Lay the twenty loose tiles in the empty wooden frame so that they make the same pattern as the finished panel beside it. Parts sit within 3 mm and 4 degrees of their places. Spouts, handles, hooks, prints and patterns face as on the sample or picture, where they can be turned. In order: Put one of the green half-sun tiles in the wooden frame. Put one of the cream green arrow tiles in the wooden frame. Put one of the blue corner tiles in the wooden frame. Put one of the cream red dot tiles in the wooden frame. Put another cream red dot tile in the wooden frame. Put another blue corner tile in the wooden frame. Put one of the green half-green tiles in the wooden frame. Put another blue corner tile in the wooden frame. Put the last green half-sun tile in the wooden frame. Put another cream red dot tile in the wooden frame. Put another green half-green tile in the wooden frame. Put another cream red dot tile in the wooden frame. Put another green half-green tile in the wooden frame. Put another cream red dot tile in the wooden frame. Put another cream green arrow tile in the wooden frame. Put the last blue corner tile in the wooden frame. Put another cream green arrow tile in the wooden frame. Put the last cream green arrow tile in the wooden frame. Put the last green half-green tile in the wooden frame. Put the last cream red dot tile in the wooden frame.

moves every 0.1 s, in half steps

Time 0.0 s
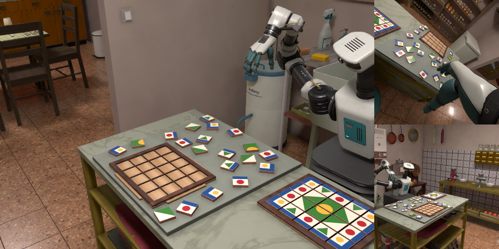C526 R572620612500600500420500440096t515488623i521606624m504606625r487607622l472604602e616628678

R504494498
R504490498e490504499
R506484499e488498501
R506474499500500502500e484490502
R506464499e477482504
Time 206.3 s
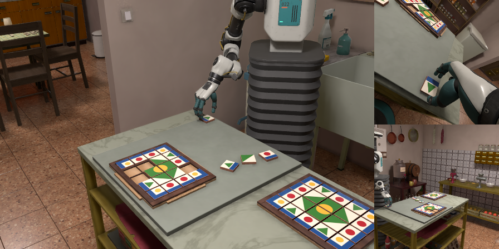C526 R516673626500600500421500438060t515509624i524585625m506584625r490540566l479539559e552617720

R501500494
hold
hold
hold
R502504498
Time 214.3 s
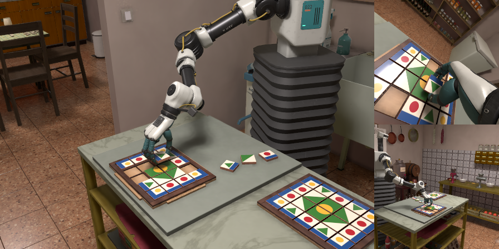C526 R470666527501600501420501440046t515516624i524577625m506577625r490543556l478542551e500595619

R411504484
R423508488
R439514491498502502500
R452518493
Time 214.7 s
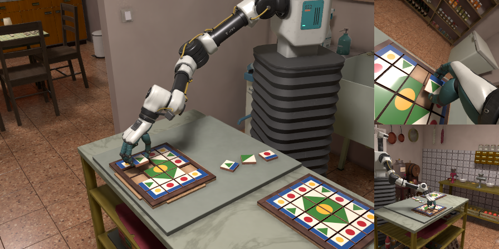C526 R452667524501600500420501441046t515516624i524577625m506577625r490543556l478542551e505601610

R468518497500502502500
R480516498
R488510499500502502500
R494506499
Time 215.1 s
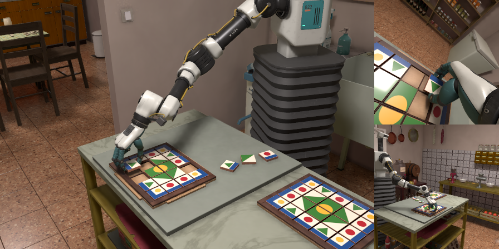C526 R445671523501600500419500442046t515516624i524577625m506577625r490543556l478542551e510604603

hold
hold
hold
hold
hold
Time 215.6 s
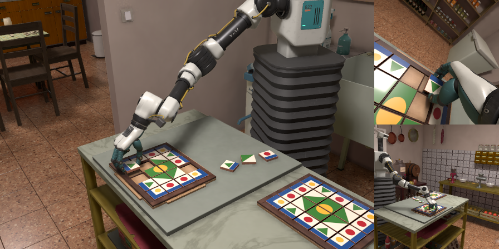C526 R444672522500600500418500442046t515516624i524577625m506577625r490543556l478542551e511605602

R504494504
R503494506
hold
hold
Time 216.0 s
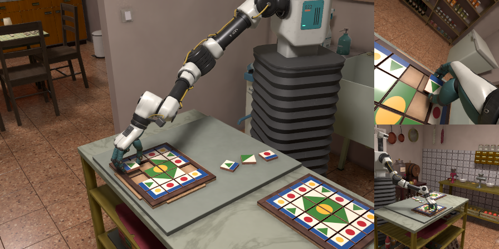C526 R444672523500600500418500442046t515516624i524577625m506577625r490543556l478542551e510605603

R504494502
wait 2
R508496499
R511496493
R513496491
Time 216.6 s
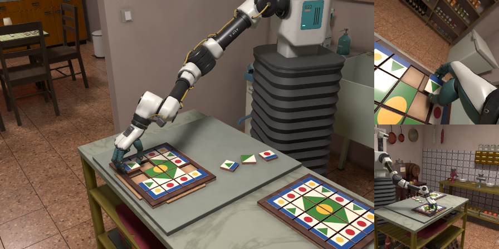C526 R445672522500600500418500442046t515516624i524577625m506577625r490543556l478542551e510605602

R511496493
R508500497
R506502501
R504504502
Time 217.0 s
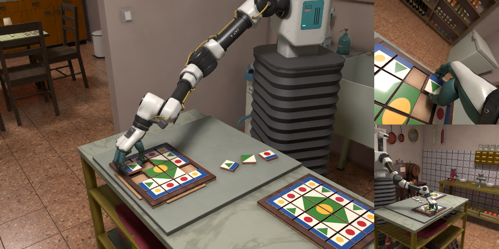C526 R446673521500600500418500442046t515516624i524577625m506577625r490543556l478542551e512606601

R502502502
R504500502
R504498502
hold
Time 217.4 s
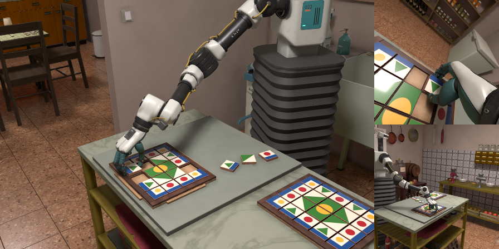C526 R446674521500600500418500442046t515516624i524577625m506577625r490543556l478542551e512606600

hold
hold
Rt501508499i500496500m500496500
Rt500502500i500499500m500499500
Rt500498500i500502500m500501500
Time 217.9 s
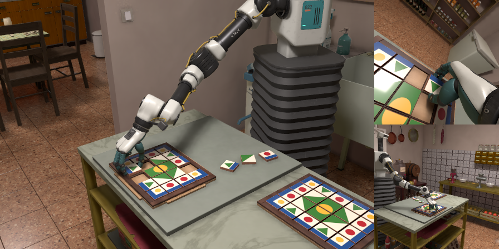C526 R446674521500600500418500442047t515515624i524577626m506578625r490543556l478542551e513606600

Rt500497500i500504500m500504500
Rt500494500i500507500m500507500r500500501l500500501
Rm500507500r500498504l500499504
Ri500503500m500504500r500497505l501497504
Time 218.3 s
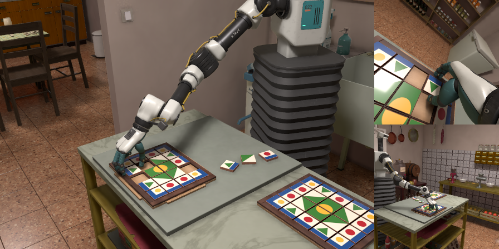C526 R446674521500600500418500442059t514510624i524584626m506584625r490542557l478541552e513606600

Rt500499500m501500500r500499506l500499504
R504490502m500499500r500500503l500500503
R504476502r500500502l500500503
R506462503500498500500r500500502
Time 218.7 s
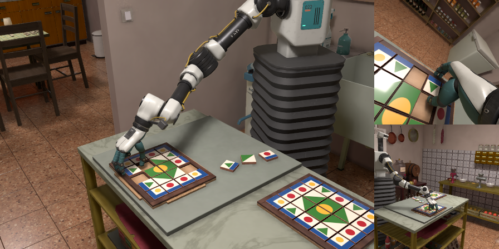C526 R446673521500600500418500442061t514509624i524585626m506585625r490541562l478540557e512606601

R516456504500496500500r500500502l501500502
R530460505500494500500r500500502
R548474507500492500500r500500502l501500501
R566488507500488500500
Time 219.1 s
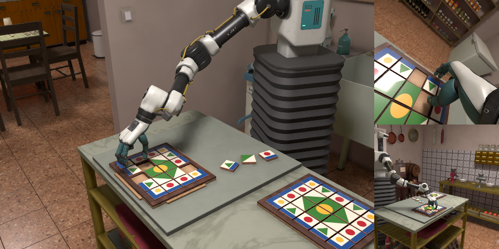C526 R449666521500600500420500440061t514509624i524585626m506585625r490540565l479540559e505601609

R584496509502488500500
R595496510502488498500
R605496511500488498500
R609496512500488500500
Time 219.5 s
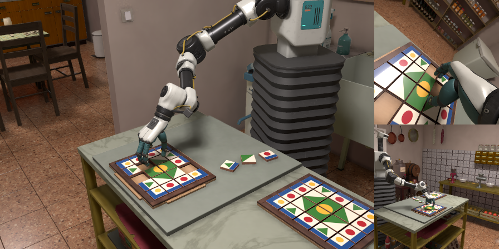C526 R469666523500600500426500433061t514509624i524585626m506585625r490541566l479539559e501597618

R612498510500488500500
R612498510500488498500
R612498510500488498500
R610498510500488498500
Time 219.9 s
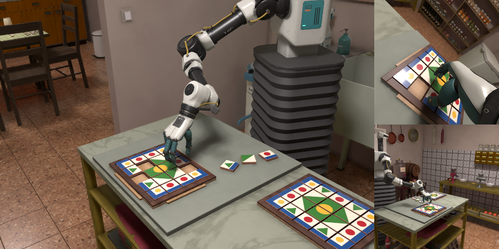C526 R488666525499600500431500428061t514509624i524585626m506584625r490541566l479539559e503600623

R610498510500488500500
R608496510500488500500
R602498509502488500500
R592500506502488498500
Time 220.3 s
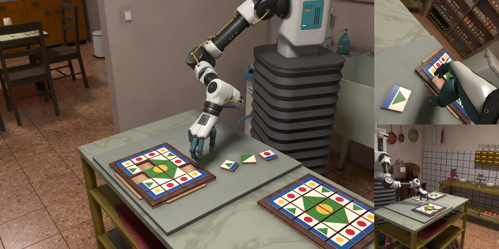C526 R512666527499600500438499421061t514509624i524585626m506584625r490541566l479539559e513614627

R580508505500488498500
R568516505500488500500
R558520504500490500500
R546520505500492500500
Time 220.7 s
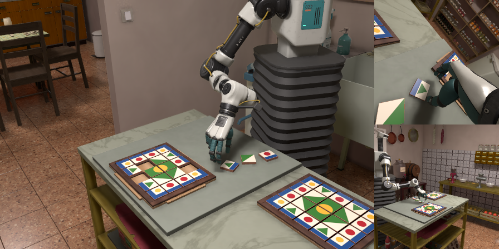C526 R526669528500600500444500417061t514509624i524585626m506584625r490541566l479539559e527626629

R534518504500494500500
R524514503500494500500
R514510500
R508506499
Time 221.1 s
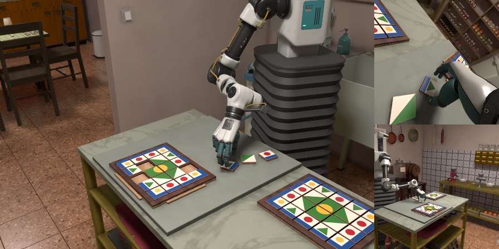C526 R531672529500600500448500415061t514509624i524585626m506584625r490541566l479539559e533630630

R506502501
R504500500
hold
hold
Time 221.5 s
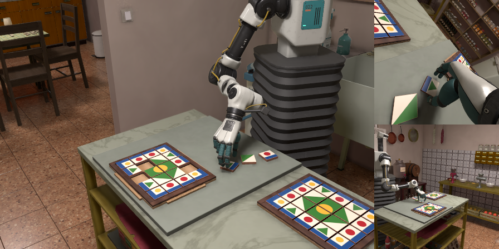C526 R532673529500600500448500415061t514509624i524585626m506584625r490541566l479539559e534630630

hold
hold
hold
R500500498
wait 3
R502504498
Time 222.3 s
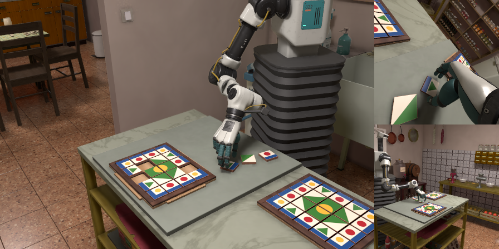C526 R531673528500600500448500415061t514509624i524585626m506584625r490541566l479539559e534630630

R502510498500498500500
R502516500
R502518500
R502516500
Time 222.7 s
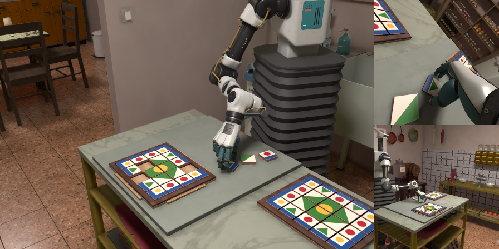C526 R531676528500600500448500414061t514509624i524585626m506584625r490541566l479539559e535631630

R502510498
hold
R502500500
hold
hold
